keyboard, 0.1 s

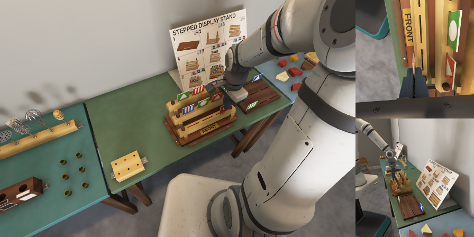R 191 535 415, 7 100 3, -47 0 89, 1. Camera 673, 0 83 55, 100 0 0

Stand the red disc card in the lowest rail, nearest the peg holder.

> a23 s8 x1
